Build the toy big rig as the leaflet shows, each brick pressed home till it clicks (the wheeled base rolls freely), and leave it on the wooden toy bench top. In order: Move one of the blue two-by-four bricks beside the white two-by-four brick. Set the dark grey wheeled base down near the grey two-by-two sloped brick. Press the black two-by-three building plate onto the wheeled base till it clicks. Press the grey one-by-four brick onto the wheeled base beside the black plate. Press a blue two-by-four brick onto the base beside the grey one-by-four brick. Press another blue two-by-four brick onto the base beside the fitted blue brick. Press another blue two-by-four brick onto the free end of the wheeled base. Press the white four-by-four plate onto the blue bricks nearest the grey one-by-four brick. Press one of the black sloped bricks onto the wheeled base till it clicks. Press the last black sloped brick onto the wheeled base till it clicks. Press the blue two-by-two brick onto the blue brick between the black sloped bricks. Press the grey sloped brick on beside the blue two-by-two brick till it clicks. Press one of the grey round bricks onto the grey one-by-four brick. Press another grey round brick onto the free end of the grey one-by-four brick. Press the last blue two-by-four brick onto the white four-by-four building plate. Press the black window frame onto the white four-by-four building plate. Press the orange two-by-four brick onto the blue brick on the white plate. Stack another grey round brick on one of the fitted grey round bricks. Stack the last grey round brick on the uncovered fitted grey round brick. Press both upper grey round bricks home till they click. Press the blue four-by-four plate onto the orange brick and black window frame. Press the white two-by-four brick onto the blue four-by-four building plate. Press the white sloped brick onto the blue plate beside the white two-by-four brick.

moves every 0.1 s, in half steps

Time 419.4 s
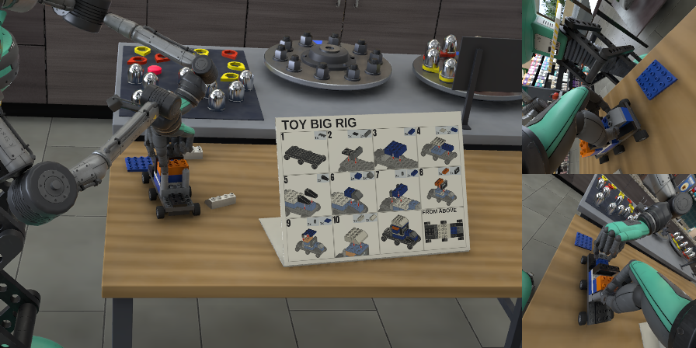C527 R462714673500600500517500598000t515538625i518550625m506544571r490541563l478539557e419682578 L460721702514591460595500533015t515474624i515433626m506455563r490458556l478458551e405656757

R501496502t501506498i501497499m500500501r500500501l501500500
R499492503t500505498i500500499m500500499r500500499
R501488502
R511486502t500504499i500501500
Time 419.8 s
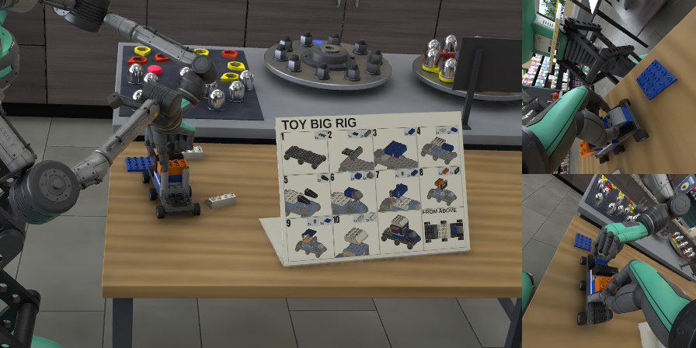C527 R462712673500600500518500598000t514538624i518549625m506544570r490541563l479539557e420682578 L460721702514591460595500533015t515474624i515433626m506455563r490458556l478458551e405656757

R522484504m500500501
R536486507i500501500m500500501
R544490509t501504499r500500501
R542496508t500503499i499502500m500500501l500500501
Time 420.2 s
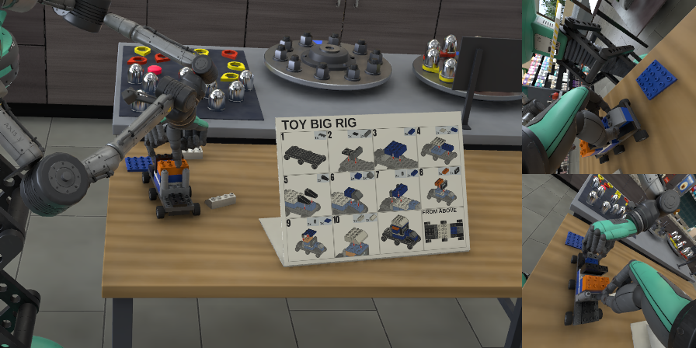C527 R470710675500600500518500598000t515538625i518549625m506544571r490541563l479539557e424680582 L460721702514591460595500533015t515474624i515433626m506455563r490458556l478458551e405656757

R532498508i500502500
R517498503r500500501
hold
R500500500
hold
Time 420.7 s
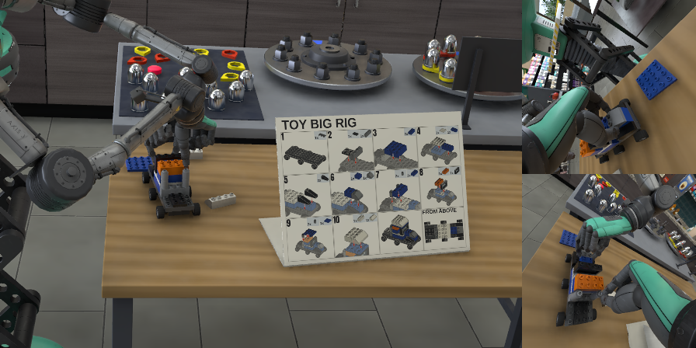C527 R473710675500600500518500598000t514538625i518549625m506544572r490541564l479539558e425679584 L460721702514591460595500533015t515474624i515433626m506455563r490458556l478458551e405656757

hold
hold
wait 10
R498508501500502500500
R498514501
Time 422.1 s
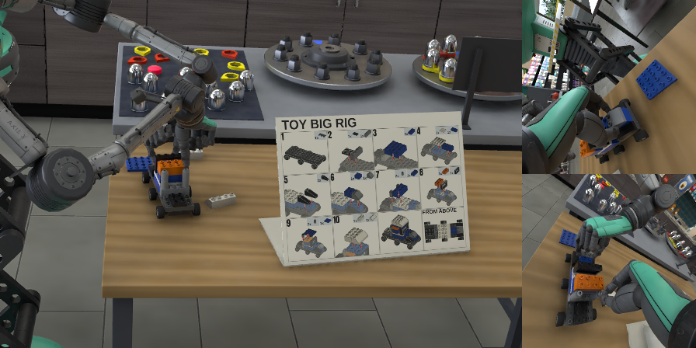C527 R473711676500600500518500598000t514538625i518549625m506544572r490541564l479539558e425679584 L460721702514591460595500533015t515474624i515433626m506455563r490458556l478458551e405656757

R498516501
R500512500
R501510502
R499510503
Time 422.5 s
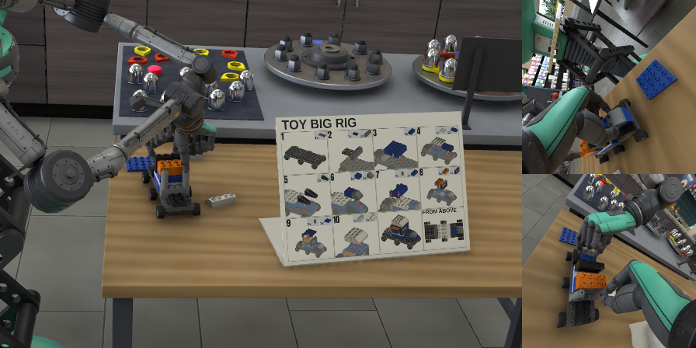C527 R473714676500600500518500598000t514538625i518549625m506544572r490541564l479539558e424680585 L460721702514591460595500533015t515474624i515433626m506455563r490458556l478458551e405656757

R499510503
R500512500
hold
R500510500 Lt501487497i501513496r499499499
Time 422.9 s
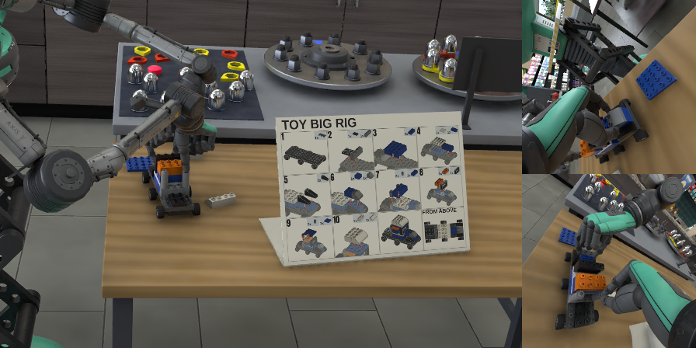C527 R473714677501600500518499598000t514537625i518548624m506544572r490541564l479539558e424680585 L460721702514591460595500533015t515474624i515433626m506455563r490458556l478458551e405656757

R500506500
R500502500
R500500500r500500499
R501496502t500504498
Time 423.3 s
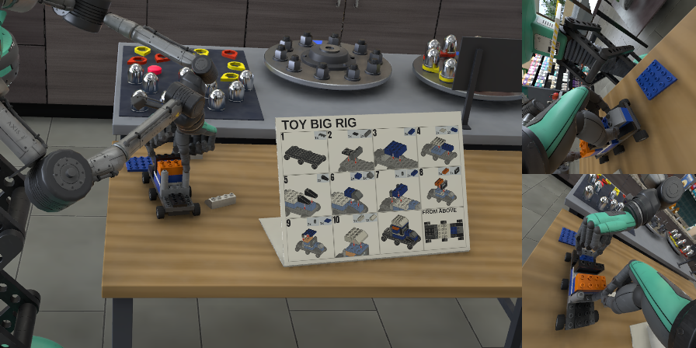C527 R474714677500600500518500598000t514537625i518549625m506544572r490541564l479539558e425680585 L460721702514591460595500533015t515474625i515433625m506455563r489457556l478458551e405656757

R500492500t501505498i501500499m500500499l500500499
R500488500t500503498i500503500r500500499
R499482498t500499499i500507501r500500501
R500476493t500493500i498515503m500500502r500500502l501500501
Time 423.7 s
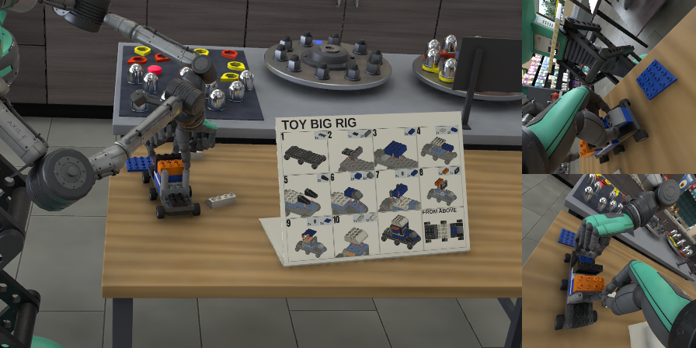C527 R474712677500600500518500598000t514537624i518549625m506544571r490540563l478539557e425679585 L460721702514591460595500533015t515474624i515433625m506455563r489457556l478458551e405656757

R500470486t500489500i498519501m500500503l500500502
R501466480i497519501r500500502
R501470480i498511499l500500502
R503480483t501499501i499502499
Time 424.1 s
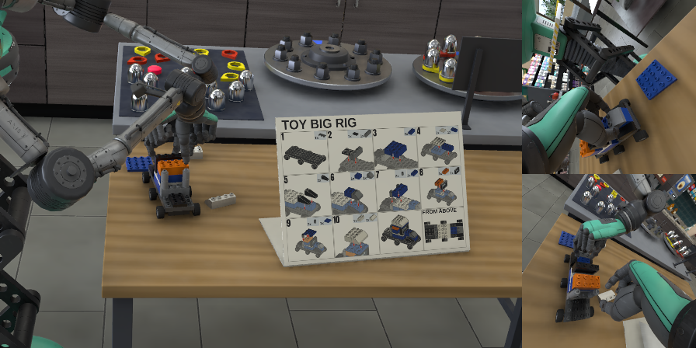C527 R474705673500600500518500598014t514527624i516569627m506544574r490540566l478539559e426678583 L460721702514591460595500533015t515474624i515433625m506455563r489457556l478458551e405656757

R501490490t501501500
hold
R500500500t500501500
hold
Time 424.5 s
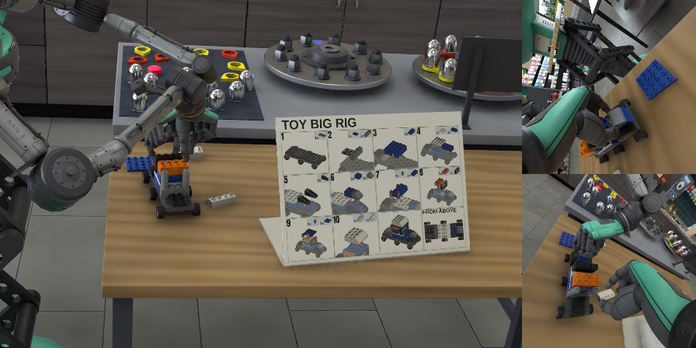C527 R474704672500600500518500598012t515528624i516567626m506544574r490540566l478539560e426677582 L460721702514591460595500533015t515474624i515433625m506455563r489457556l478458551e405656757

Lt501490498i501510498
Rt500501500 Lt500497499i500503499
Lt500501500i500499500
Lt500501500i500499500
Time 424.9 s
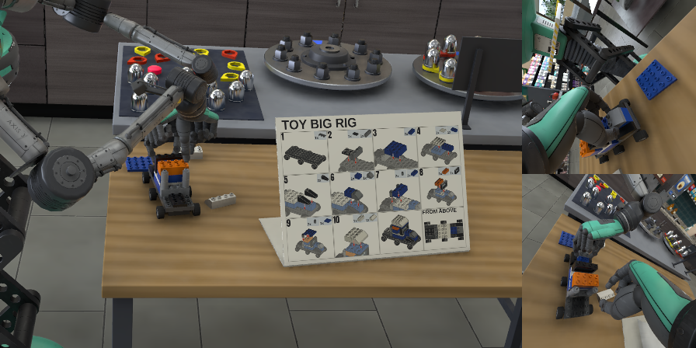C527 R474704672500600500518500598012t515528624i516567626m506544574r490540566l478539560e426677582 L460721702514591460595500533017t515475624i515432625m506455563r489457556l478458551e405656757

Lt500502500i500498500
Lt500502500i500498500
Lt500506500i500495500m500500502r500501501l500501501
Lt500510500i500490500m500501506r500501502l500500503
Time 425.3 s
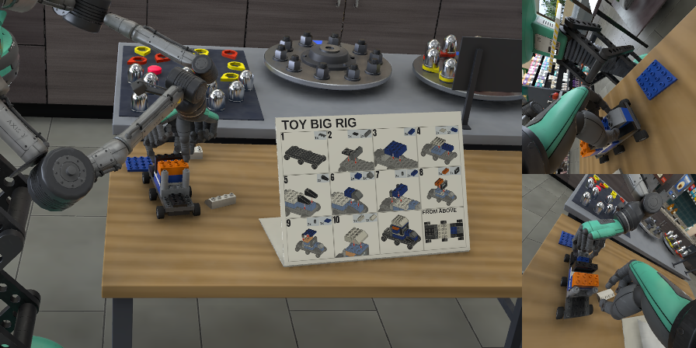C527 R474704672500600500518500598012t515529624i516567626m506544574r490540566l478539560e426677582 L460721702514591460595500533021t514478625i515429626m506455563r489457556l478458551e405656757

Lt500513500i500487500m500500506r500502506l500501504
Lm500500506r500501504l501502506
Lm500500506r501503504
Lm500501505r501502503l501500502
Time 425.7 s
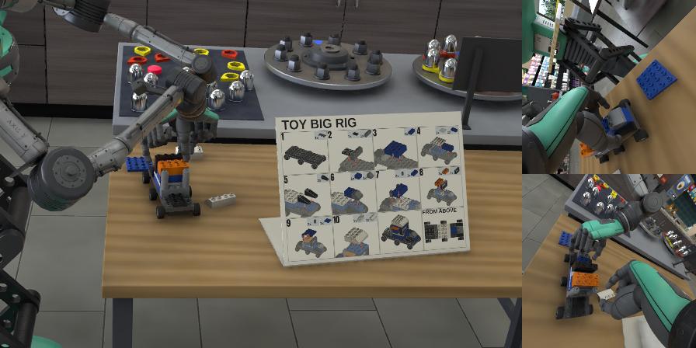C527 R474704672500600500518500598012t515529624i516567626m506544574r490540566l478539560e426677582 L460721702514591460595500533039t514490625i514417626m506456571r490460561l478460557e405656757

Lr500501503l501500502
L500500500r500500502
Lr500500502
Lr500499502l500501501
L500496500
L498482501
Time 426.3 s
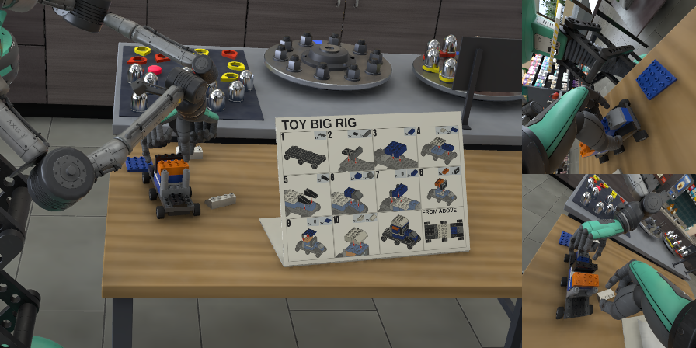C527 R474704672500600500518500598012t515529624i516567626m506544574r490540566l478539560e426677582 L460721702514591460595500533040t515491625i514416626m506457574r490460566l479461560e405656757

L494466506504502502500
L481456522515504504500
L465456538526504507500
L452474554533506509500
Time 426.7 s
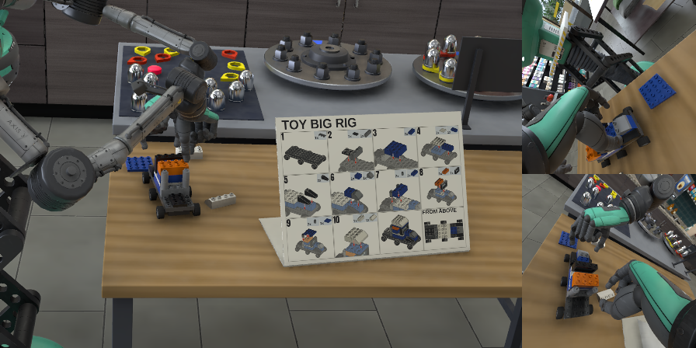C527 R474704672500600500518500598012t515529624i516567626m506544574r490540566l478539560e426677582 L456713706511595469595499531040t515491625i514416626m506457574r490460566l479461560e403652760

L445498561536508510500
L448524556533506509500e485488517
L458540545530506509500
L474542529524504508500
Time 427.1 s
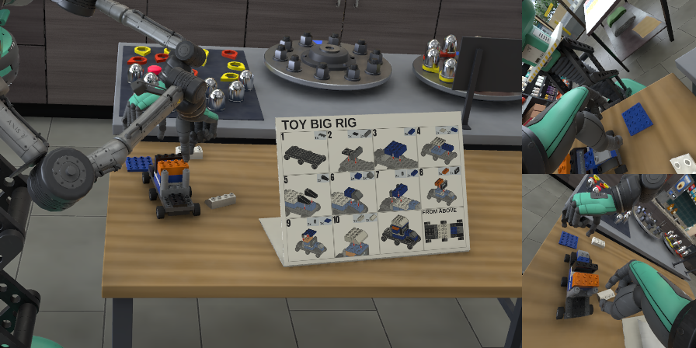C527 R474704672500600500518500598012t515529624i516567626m506544574r490540566l478539560e426677582 L445717719503600492597499526040t515491625i514416626m506457574r490460566l479461560e400649764

L486534514516504506500
L493520504508502504500
hold
hold
